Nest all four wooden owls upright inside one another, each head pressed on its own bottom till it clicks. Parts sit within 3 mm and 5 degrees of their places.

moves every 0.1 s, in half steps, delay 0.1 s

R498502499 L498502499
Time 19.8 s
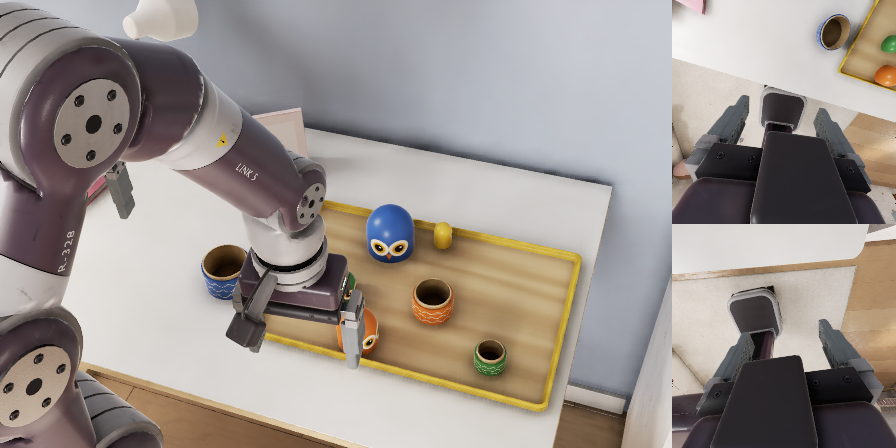C546 R481685383500600501597500475094e454575348 L408697451500600500597500474094e380596406

B504500503
B515499510
B528498519
B540497528
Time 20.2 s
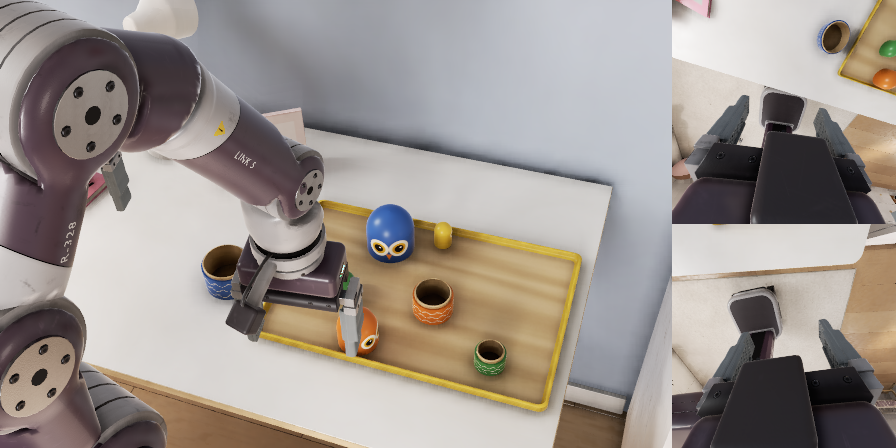C546 R481683391500600501598500478094e455575356 L405695457500600501597500477094e379595411

R503514510 B550497534
B555497537
B555497537
B551497535
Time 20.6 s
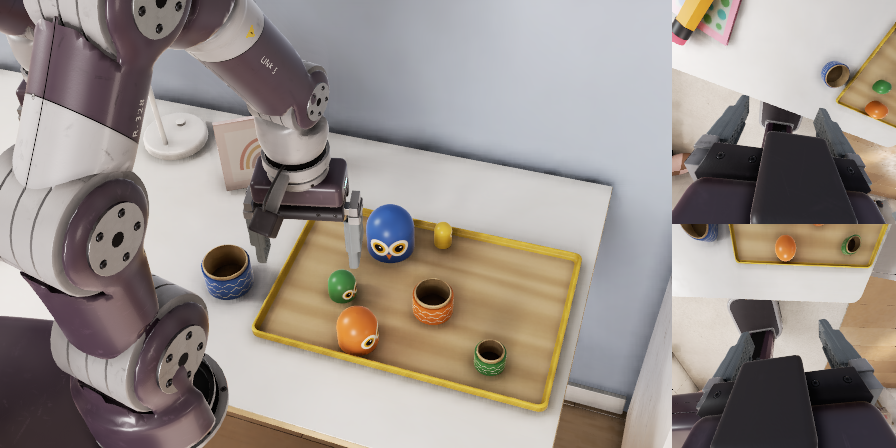C546 R481684420500600500599500487094e458575378 L400696478500600500599500487094e378596427

B544498530
B533498522
B519498513
L483488478
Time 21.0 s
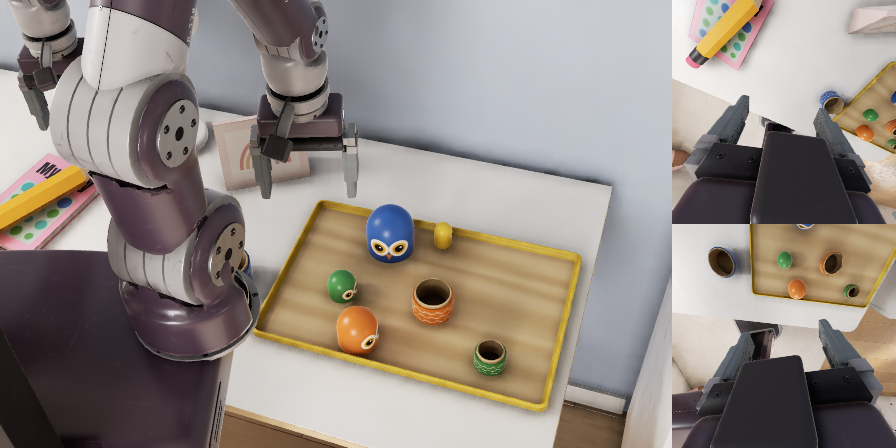C546 R479686446500600500600500496094e456574400 L394698498499600499600501495094e373593443

hold
hold
hold
hold
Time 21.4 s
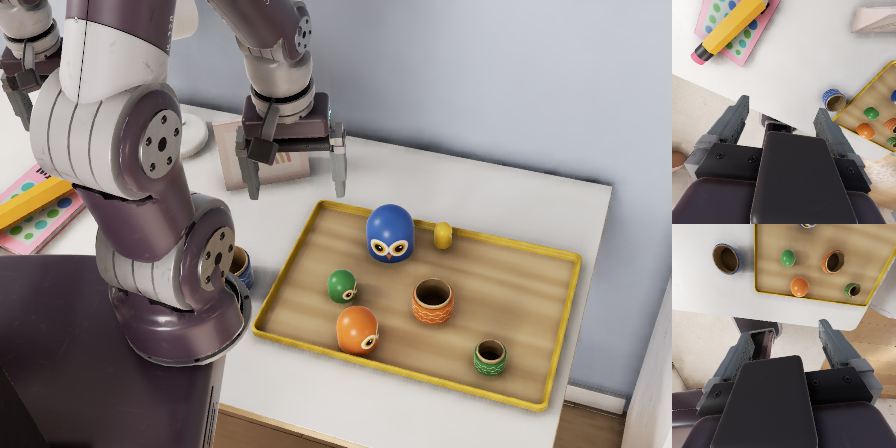C546 R477684443500600501600500496094e456574400 L392696493500600501600500495094e373593442

hold
hold
hold
hold
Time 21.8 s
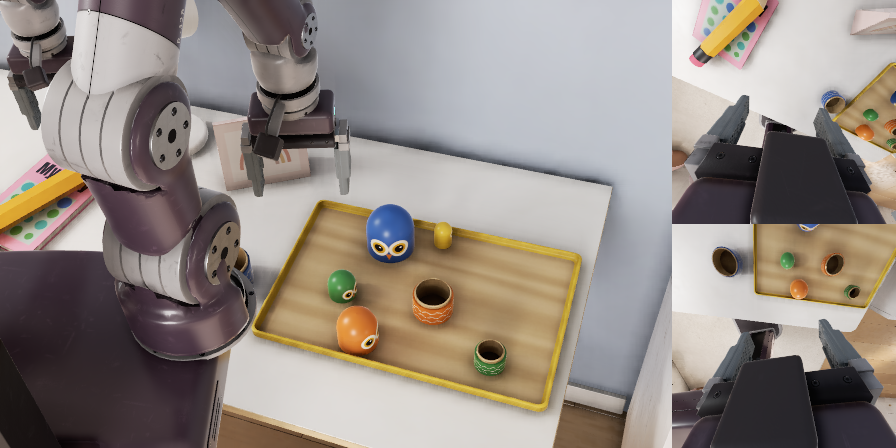C546 R478685444500600500600500496094e457574401 L392697495500600500600500495094e373594443

hold
R505510505500500500460
R511520511500500500460 L497502497
R523534523500506500471
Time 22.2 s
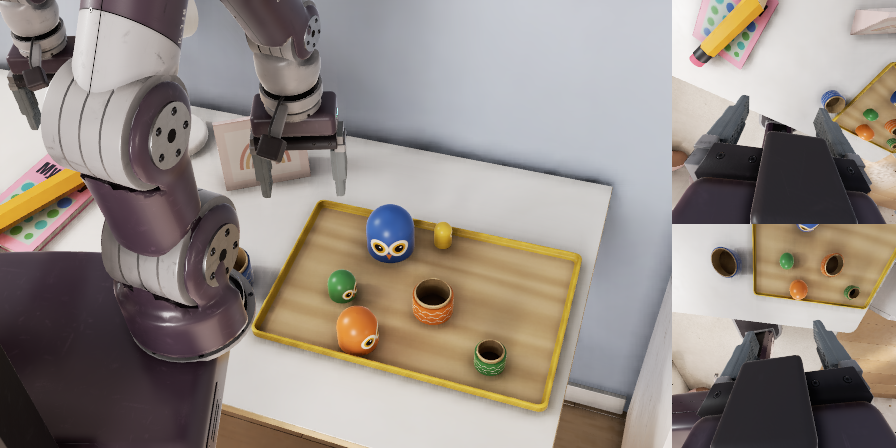C546 R480687446500600500600500496054e458575404 L392697495500600500600500495094e373594443

R536546533500512500500
R545556542500520500500
R550564546501528498500
R550566546501534498500
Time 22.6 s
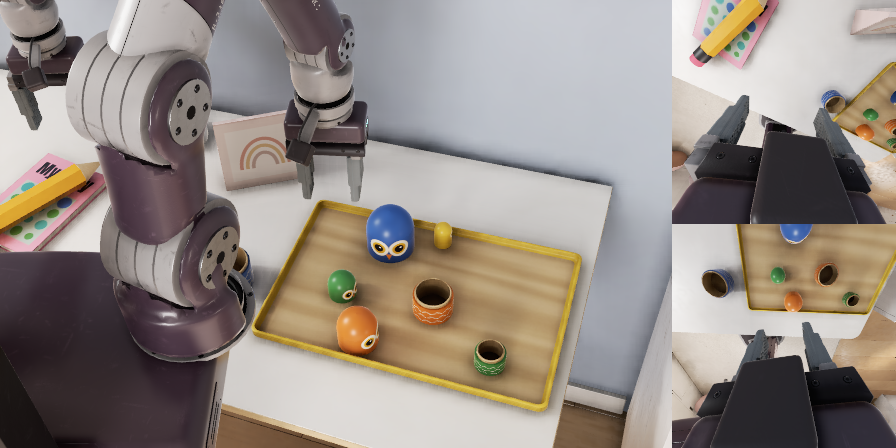C546 R490699455499600500598501481051e468583418 L392697495500600500600500495094e373594443

R550564546501538498500
R553564548501538498500
R553564548501538498500
R551564548501538498500
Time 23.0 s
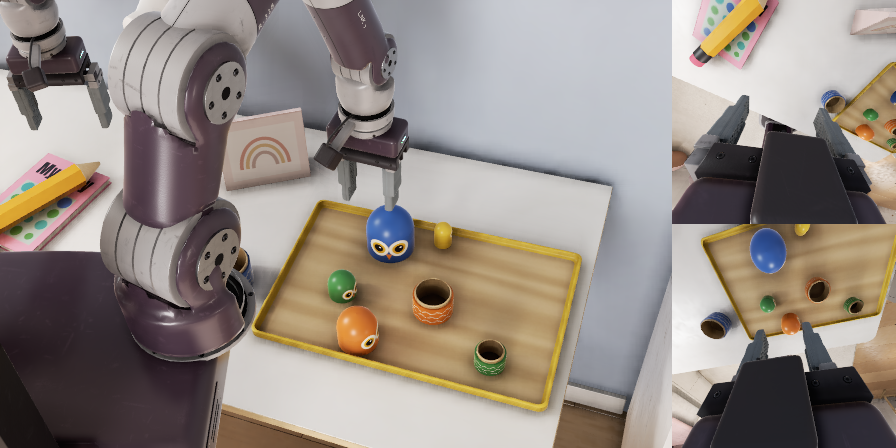C546 R502714466499600499589500454051e479597432 L392697495500600500600500495094e373594443

R551564548501538498500
R550562546502538499500
R552564546502538499500
R553564548501538498500
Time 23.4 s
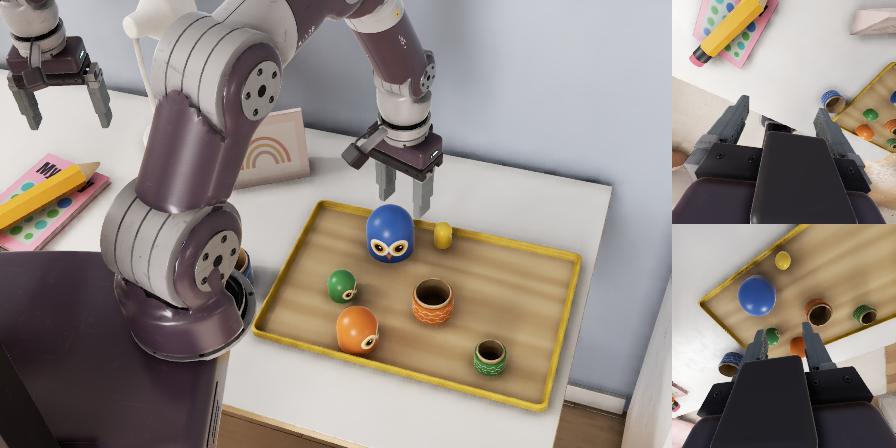C546 R514728476498600499572500431051e489614440 L392697495500600500600500495094e373594443

R548562547501534498500
R545562542501526498500
R536554533501518498500
R522538521501510498500
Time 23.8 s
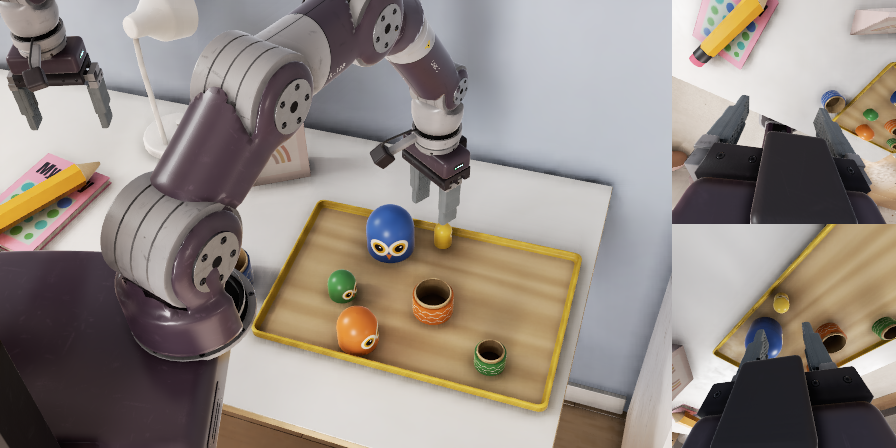C546 R524741486498600498557499418051e494632446 L392697495500600500600500495094e373593443

R510522507
R503510503
R500504500
R498502499
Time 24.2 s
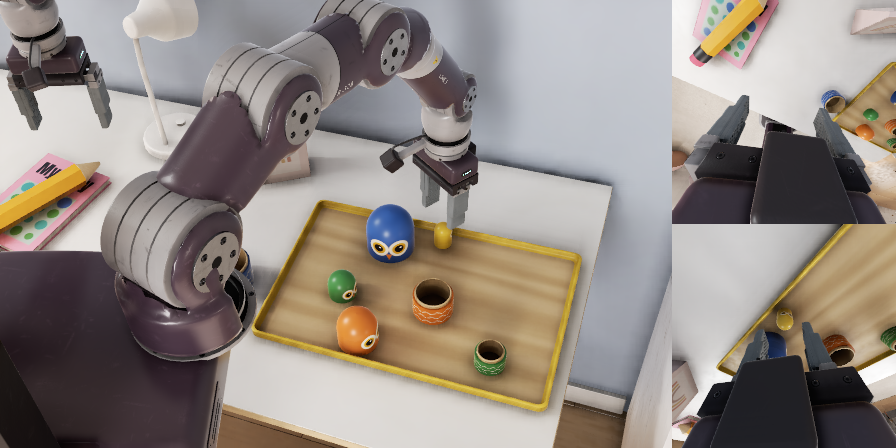C546 R526745488499600499556499417051e495636447 L392697495500600500600500495094e373593443

hold
R497500497
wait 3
R495498495
R494498493
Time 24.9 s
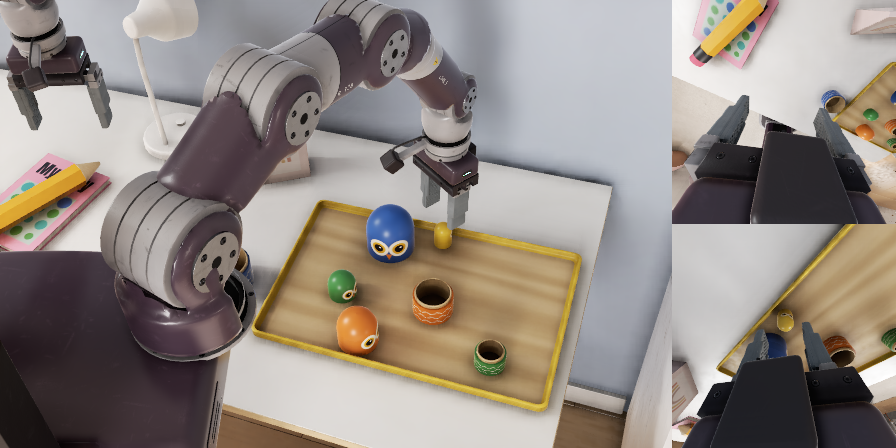C546 R526745488499600499556500417051e495637447 L392697495500600500600500495094e373594443

hold
hold
hold
R497508497
R498518494
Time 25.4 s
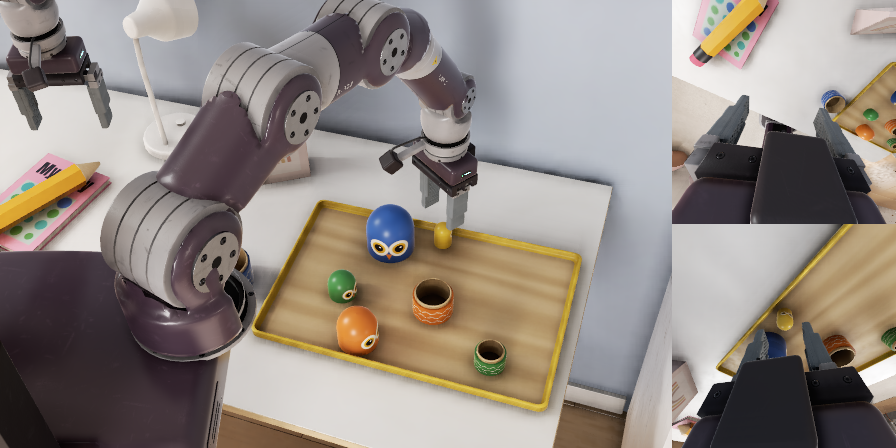C546 R526745487499600499556500417051e495636447 L392697495500600500600500495094e373594443

R498528494
R498534494
R498528494
R498518494
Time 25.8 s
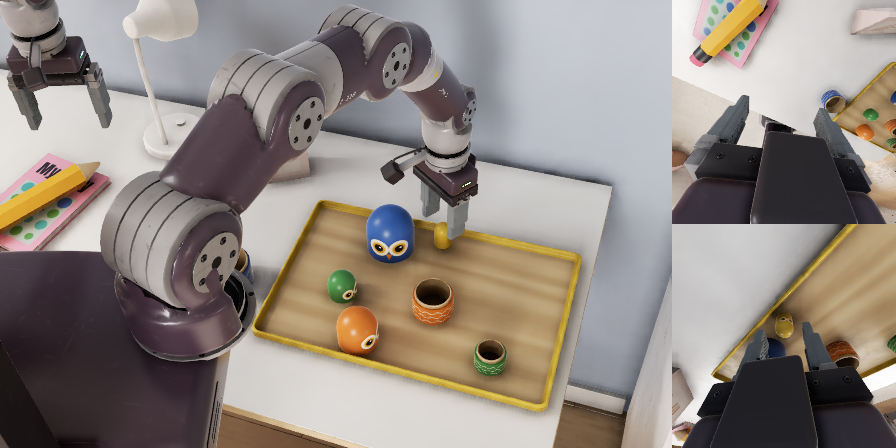C546 R526751487499600499556499417051e496642447 L392697495500600500600500495094e373594443

R497510497
hold
R497500497
R497500497500500500460
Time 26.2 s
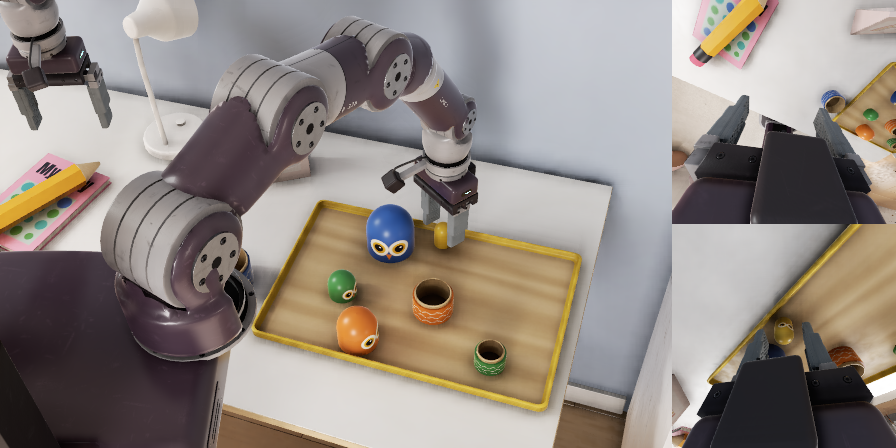C546 R526754487499600499556499417051e496645447 L392697495500600500600500495094e373594443

R497500497500500500460
R497498497502500499460
R496498495502500499490
R496498495500500500490
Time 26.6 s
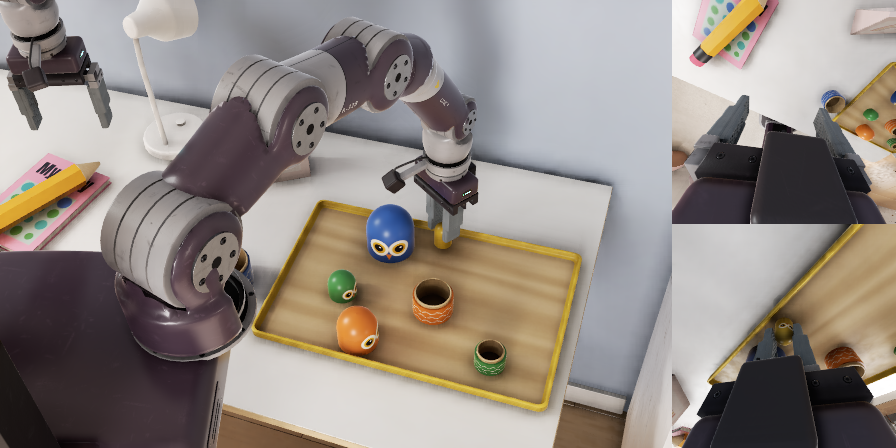C546 R526754487499600499556500417026e496645447 L392697495500600500600500495094e373594443

R496498495500500500490
hold
R497500497
hold
hold
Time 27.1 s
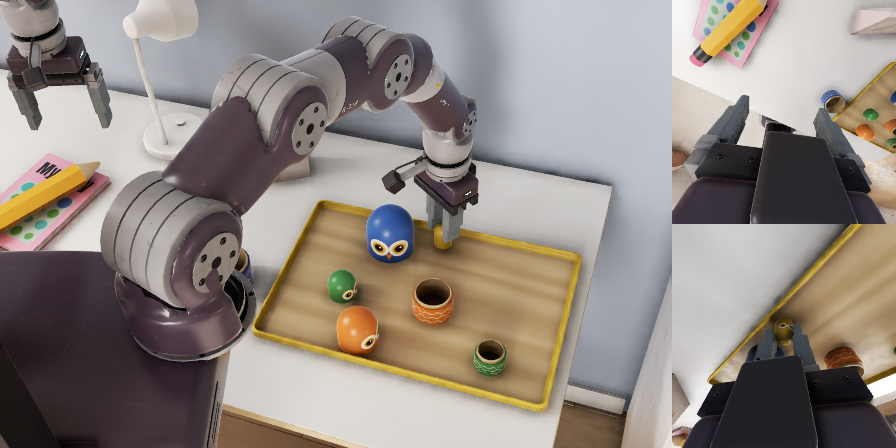C546 R526754487499600499556500417026e496645447 L392697495500600500600500495094e373594443

hold
R497488497
R496476495
R497458488500496500500
R500444479500490500500
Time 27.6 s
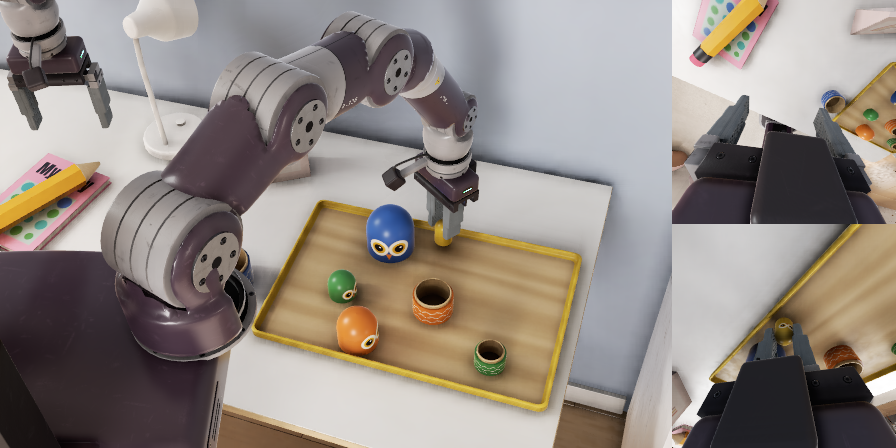C546 R526751487499600499556500417026e496639446 L392697495500600500600500495094e373594443

R505442459498480501500
R510450439498474501500
R512472422501470502500
R514488409501466502500
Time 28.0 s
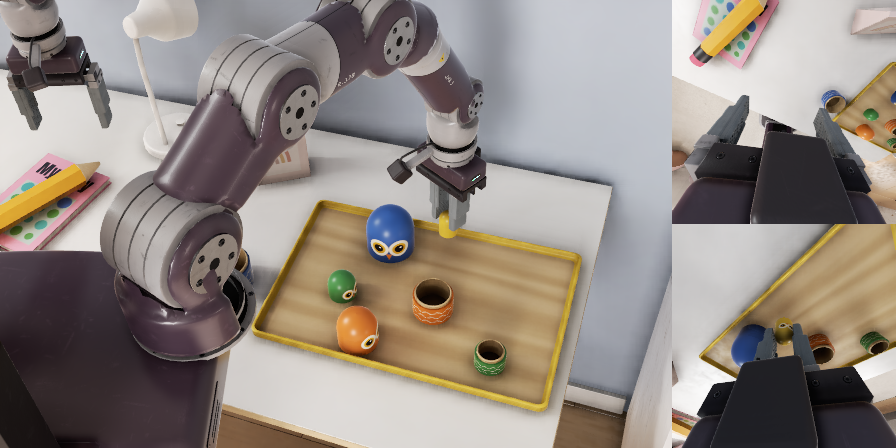C546 R528740479499600500566500425026e497629442 L392697495500600500600500495094e373594443

R516498402498464501500
R515504404498464501500
R514506403498464501500
R516504402500466500500
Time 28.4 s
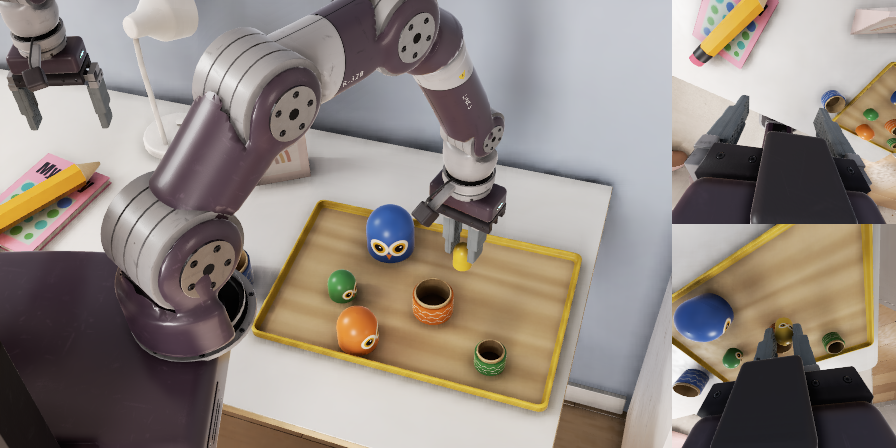C546 R532739457499600500586501448026e504621429 L392697495500600500600500495094e373594443

R515504406500468500500
R515506406500468500500
R514510417500476500500
R510514431498484501500
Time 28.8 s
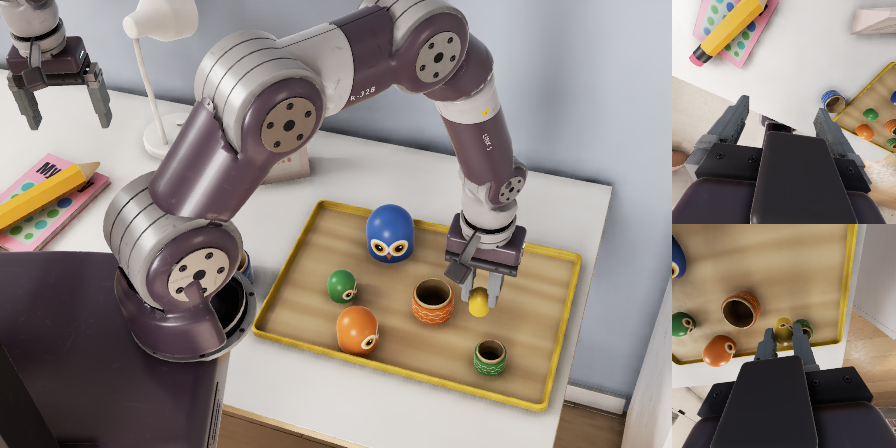C546 R536740437499600500595501470026e509619418 L392697495500600500600500495094e373594443

R504512455498492499500
R501510475
R499506490
R498504494
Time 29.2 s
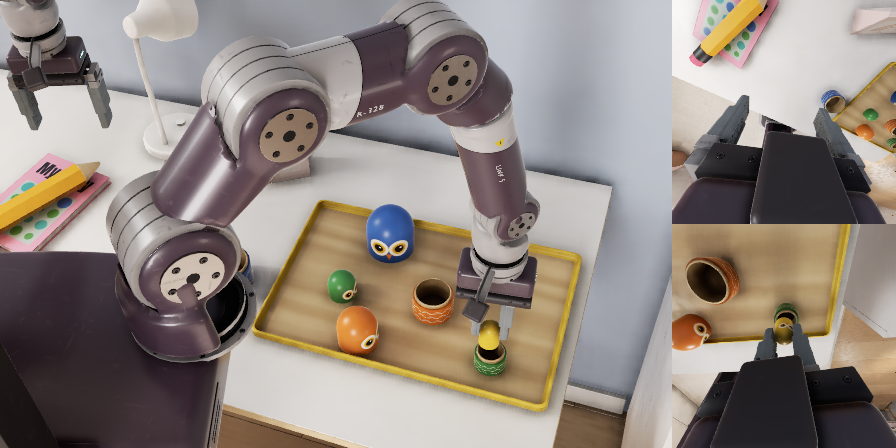C546 R538743429499600499597501475026e511620415 L392697495500600500600500495094e373594443

R498502494
hold
hold
hold
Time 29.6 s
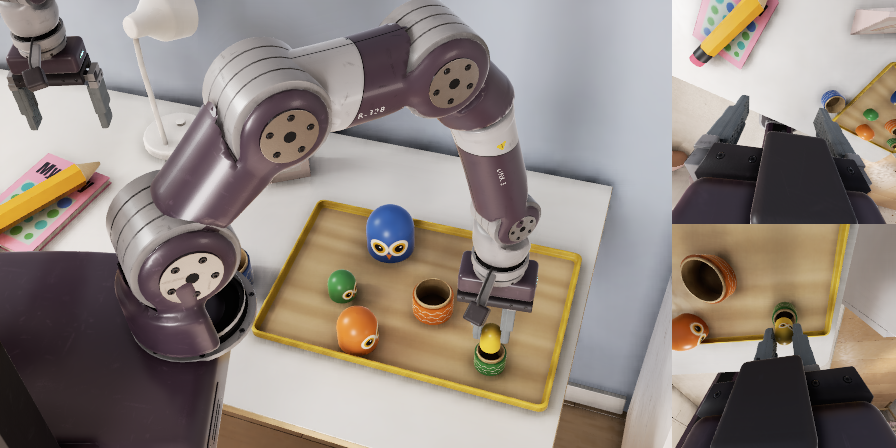C546 R538743428499600499597500475026e511621415 L392697495500600500600500495094e373594443

R498508499
R499518498
R501528498
R501534498
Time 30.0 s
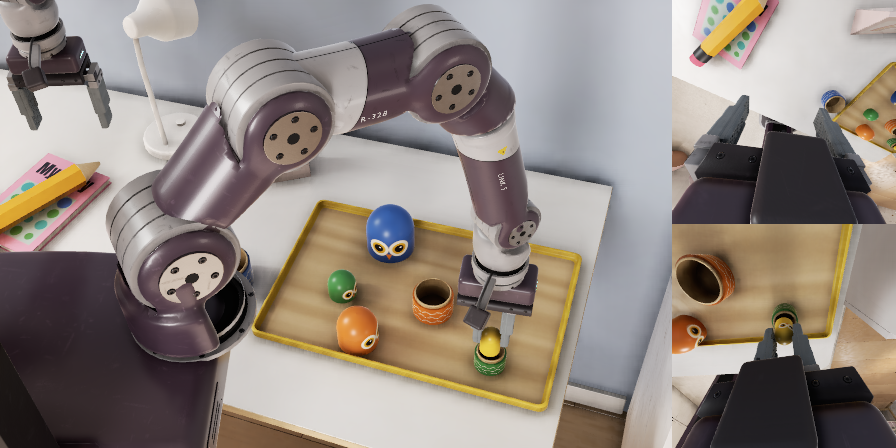C546 R538747428499600499597501475026e512624415 L392697495500600500600500495094e373594443

R499530496
R498520499
R495512497
R498506499
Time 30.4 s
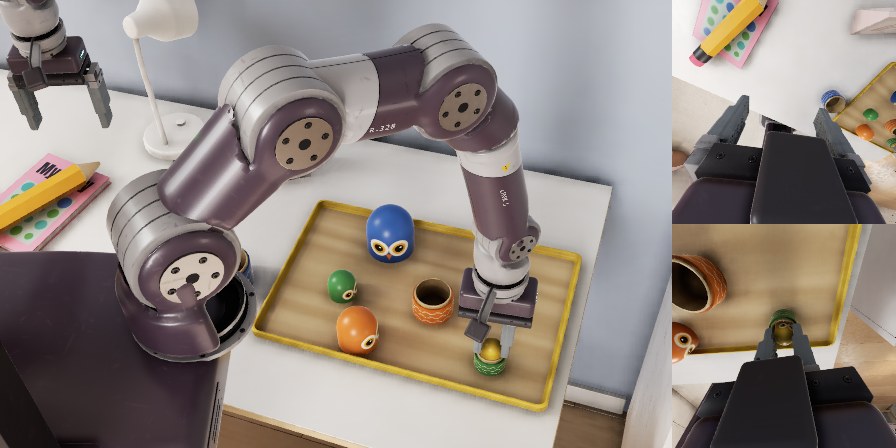C546 R538752428499600499597501475026e514628416 L392697495500600500600500495094e373594443

R499504498
hold
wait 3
R496502499
hold
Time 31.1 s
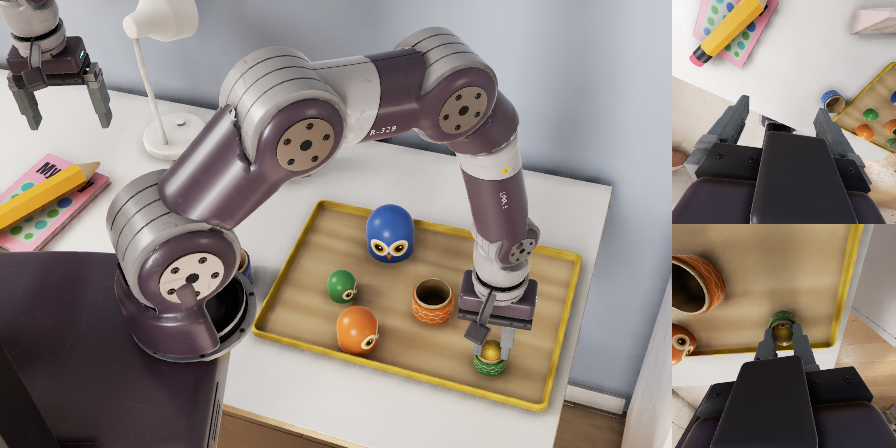C546 R538753428499600499597500475026e514629416 L392697495500600500600500495094e373594443

R498502499500498500514
hold
hold
hold
